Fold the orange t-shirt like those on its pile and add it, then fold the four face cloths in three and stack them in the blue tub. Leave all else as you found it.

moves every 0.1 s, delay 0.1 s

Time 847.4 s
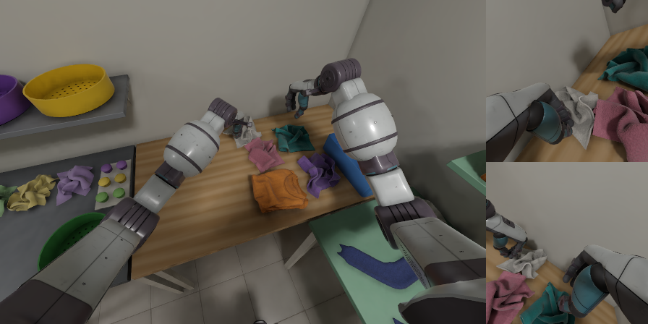C551 R553621420496599509463490592030t521532653i530583655m506583654e606622299 L493658421501600505480505402000t520449653i531435655m506436654e425624298 E493551

Lt501500500i500499500m500498500
L501501500500498500500t501509501i500491501m500490501
L501502501500497500500t501519501i501482501m499479503
L501503501500497500500t500520501i500481501m500482500
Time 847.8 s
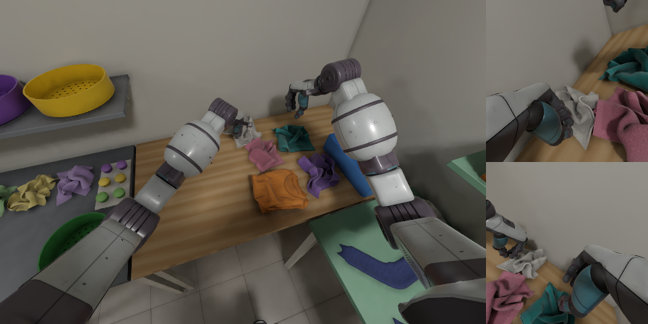C551 R553621420496599509463490592030t521532653i530583655m506583654e606622299 L493658421501600505482505402010t521457653i531426656m505426656e426625298 E493551

L501504501499496500500t500513500i499488499
L502504501499495500500
L502504501500494500500t501501500i499500499
L501504501500494500500
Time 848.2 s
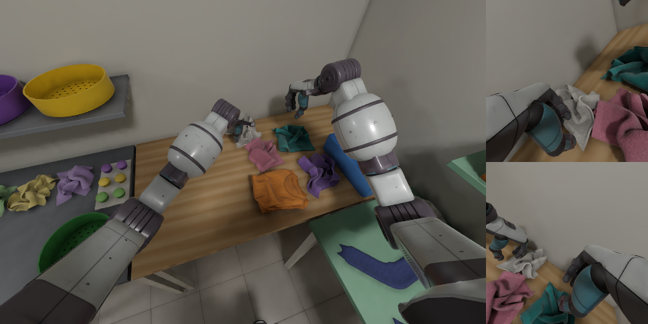C551 R553621420496600509463490592030t521532653i530583655m506583654e606622299 L494660421501600504489504401034t521469653i530415655m505416655e428625298 E493551

L501504501499495500500
L501503502499496500500
L501503502500496500500
L500503501500497501500
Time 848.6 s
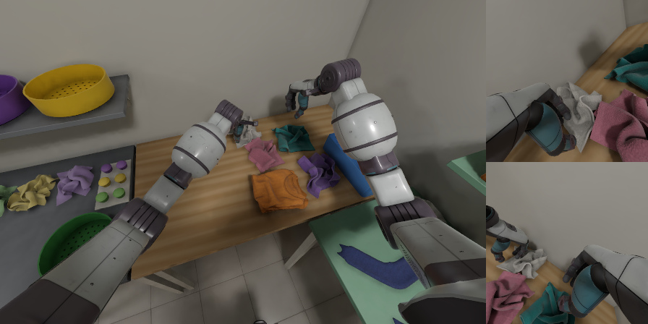C551 R553621420496599509463490592030t521532653i530583655m506583654e606622299 L494662422501600503496503400034t521469654i530415655m505416655e431626299 E493551

L500501500500498501500
hold
hold
L500501500
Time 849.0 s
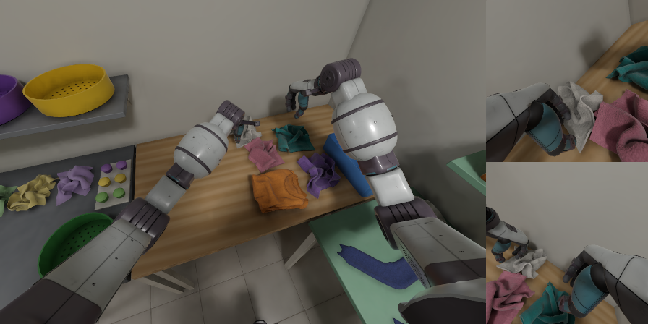C551 R553621420496599509463490592030t521532653i530583655m506583654e606622299 L494662422500600503498503400034t521469654i530415655m505416655e432626299 E493551

L500503500
L500506500
L500509500
L500511500
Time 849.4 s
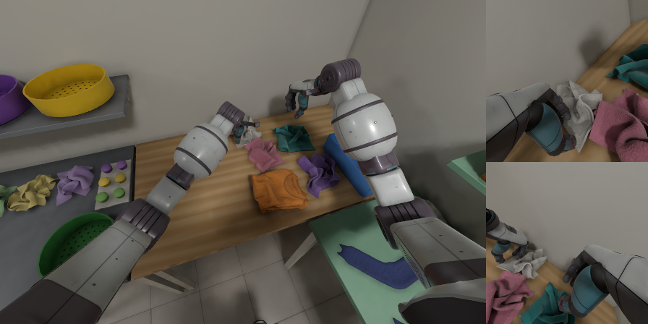C551 R553621420496600509463490592030t521532653i530583655m506583654e606622299 L494664422500600503498503400034t521469654i530415655m505416655e432626298 E493551

L500512500
L500512500
L500510500
L501507500
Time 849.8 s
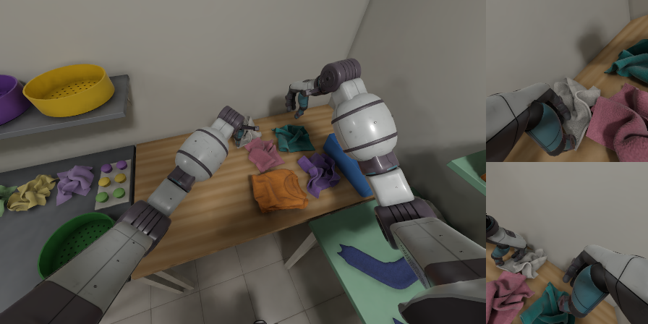C551 R553621420496600509463490592030t521532653i530583655m506583654e606622299 L494668422500600503498503400034t521469654i530415655m505416655e433627297 E493551

hold
L500504499i500499500
hold
hold
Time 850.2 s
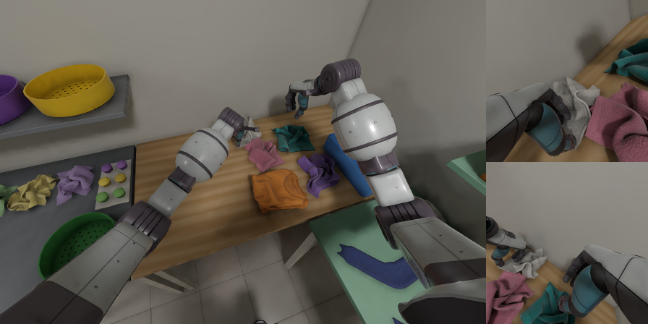C551 R553621420496600509463490592030t521532653i530583655m506583654e606622300 L494669422500600504498504400033t521469653i530415654m505416655e433627297 E493551

L500504500498500500500t500497500i500501500m500502500
L500504500497500500500t500494500i500504500m500505500
hold
L500505500498500500500t500494500i500504500m500505500
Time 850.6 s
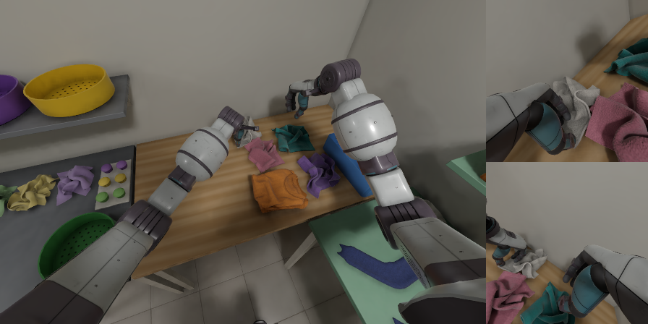C551 R553621420496599509463490592030t521532653i530583655m506583654e606622300 L494669422500600502498502400026t521465654i530417655m505419655e433627298 E493551

Lt500495500i500505500m500505500
Lt500495500m500505500
Lt500495500i501500500m500505500
Lt500495500i500499500m500505500
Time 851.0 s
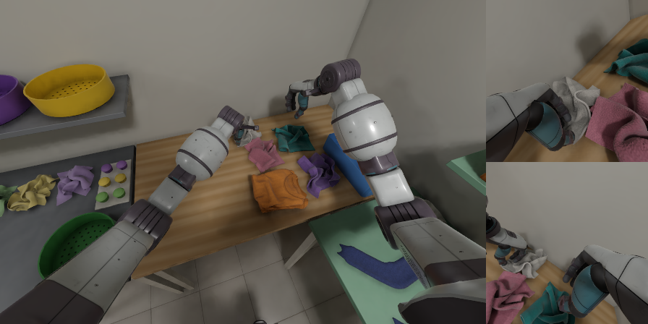C551 R553621420496600509463490592030t521532653i530583655m506583654e606622300 L494669423501600501498501400017t521459654i530419655m505425655e433626298 E493551

Lt500495500m500506500
Lt500494500m500506500
Lt500494500m500506500
Lt500494499m500506499
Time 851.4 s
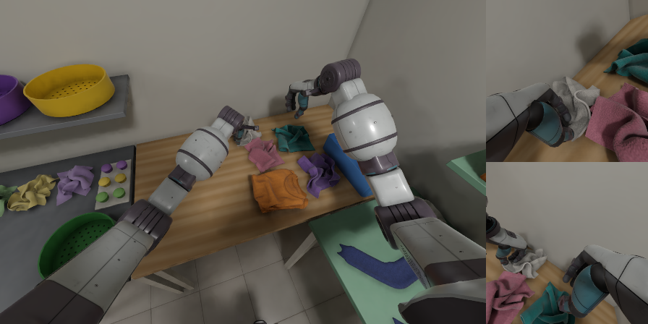C551 R553621420496599509463490592030t521532653i530583655m506583654e606622300 L494669423501600501498501400008t522453654i529419655m505432655e433627298 E493551

Lt500494499m500506499
Lt500494499m500506499
hold
Lt500492497i500504499m501504498
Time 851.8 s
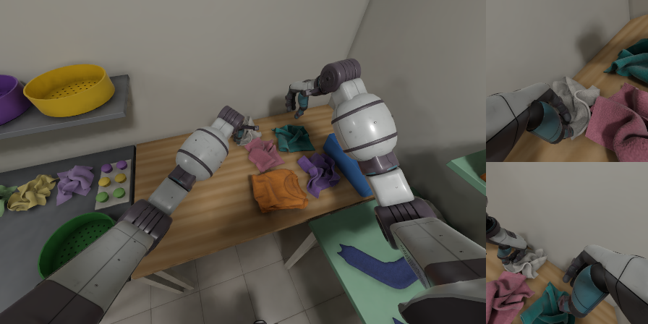C551 R553621420496599509463490592030t521532653i530583655m506583654e606622300 L494669423501600501498501400004t522451654i529419655m505435656e433626298 E493551

Lt502479492i500513497m501508496
Lt503468485i500521493m502512493
Lt503467484i500520493m502514492
hold
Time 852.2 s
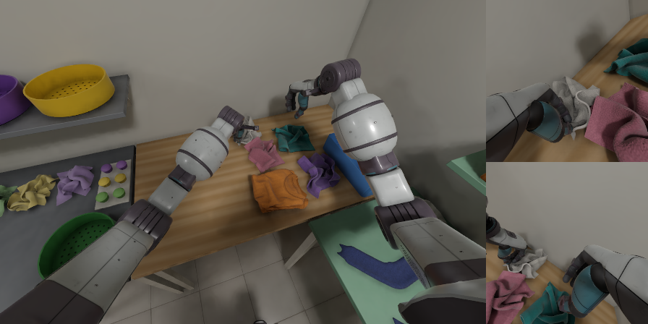C551 R553621420496599509463490592030t521532653i530583655m506583654e606622299 L494669423501600501498501400000t524444652i530425653m507435656e433626298 E493551

hold
L500503499
L499500498
L498496497500500500500t502471485
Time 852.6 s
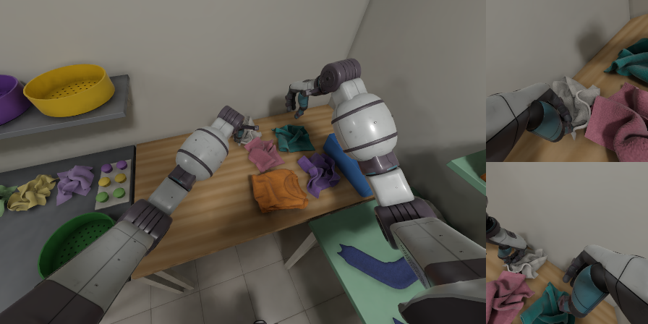C551 R553621420496600509463490592030t521532653i530583655m506583654e606622299 L494669422500600501498501400000t524444652i530425653m508434656e433626298 E493551

L497490496501500500500
L496484496502500500500
L496482495502500500500e490498499
L496483495502500500500
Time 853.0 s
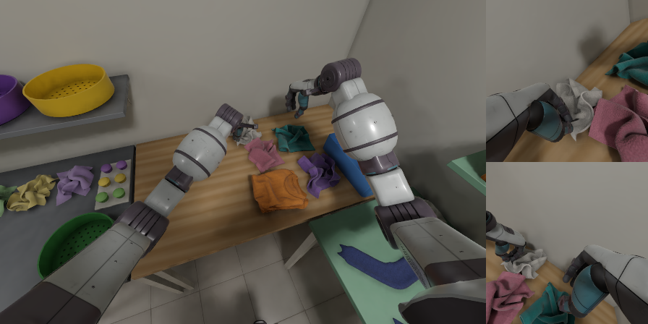C551 R553620420496599509463490592030t521532653i530583655m506583654e606622299 L493663420500600503498503400000t524444652i530425653m508434656e430627297 E493551

L496486496
L498491497
L499496498500500500500
hold
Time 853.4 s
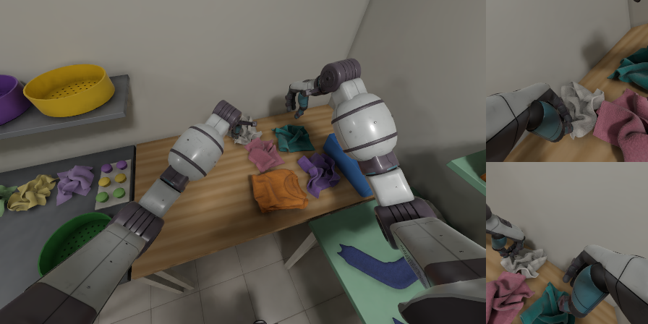C551 R553621420496599509463490592030t521532653i530583655m506583654e606622299 L492658419501600505498505400000t524444652i530425653m508434656e428627296 E493551

L499501500
hold
hold
hold
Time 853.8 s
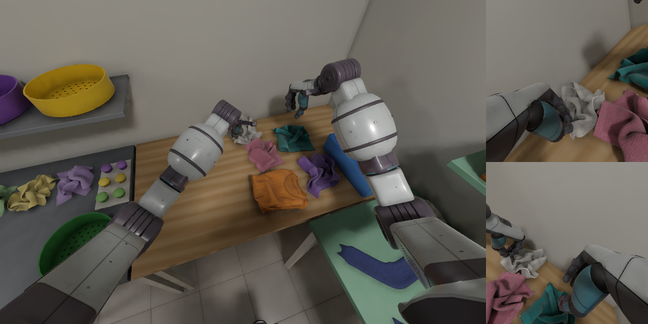C551 R553621420496599509463490592030t521532653i530583655m506583654e606622299 L491658419501600505498505400000t524444652i530425653m508434656e428627296 E493551

hold
hold
L500501500
hold
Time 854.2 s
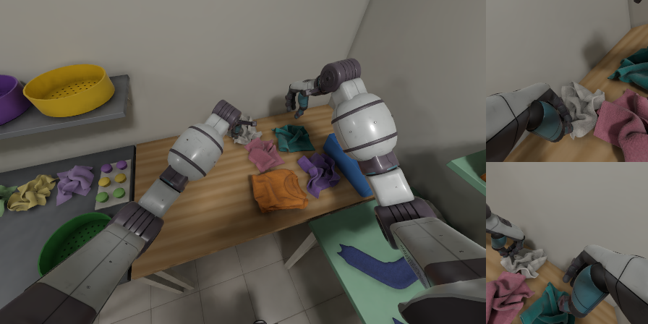C551 R553621420496599509463490592030t521532653i530583655m506583654e606622299 L491658419500600505498505400000t524444652i530425653m508434656e428627296 E493551

hold
hold
Rt500498500i500503500m500503500 L498494499
R499500499 L496488498501500500500
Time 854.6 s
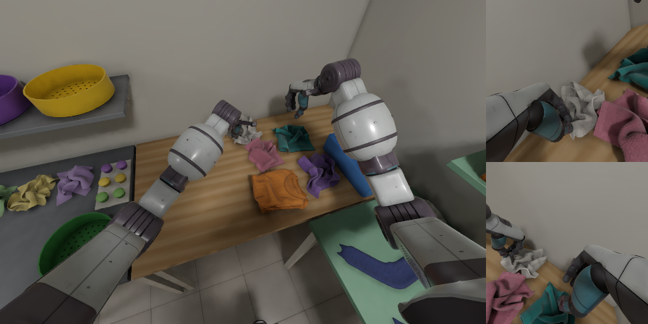C551 R553621420496600509463490592031t521532653i530583655m506584654e606622299 L491658419500600505498505400000t524444652i530425653m508434656e427627296 E493551

R498500499i500502500m500502500 L495484497501501500500
R498501499 L495485496
R498500499 L494484496501501500500
R497500499 L493483496
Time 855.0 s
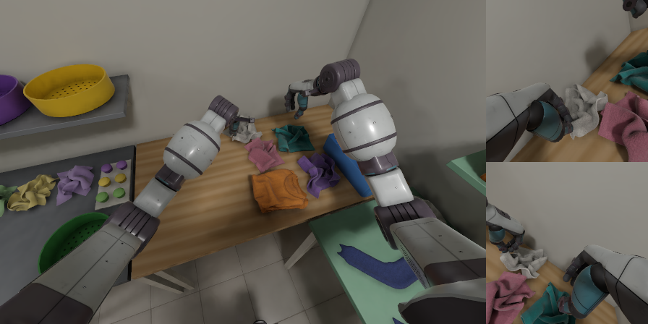C551 R553621419496599509463490592034t521530653i530586655m506586654e606623299 L489651418501600507496507400000t524443652i530425653m508434656e425626296 E493551

R497500498 L491482495501501500500
R497500498 L490480495
R496500498 L489479494501501500500
R495500498 L488479493
